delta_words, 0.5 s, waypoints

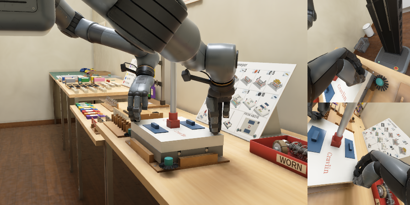R 172 213 867, 1 100 -2, 20 1 98, 28, tips 16 25 124, 26 69 125, 6 70 125, -13 40 58. L -58 211 1023, -1 100 1, 17 0 99, 29, tips 17 -23 124, 25 -67 125, 6 -70 125, -13 -40 59. Base. Camera 1130, 0 16 99, 100 0 0

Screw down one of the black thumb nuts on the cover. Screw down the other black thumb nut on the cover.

R right 1 up 1 ccw 54 tipleft 1 open 5t501499500i500502500m500501500r500500508 L left 3 near 1 ccw 54 open 5t500500500i500497500m500499500r500500507
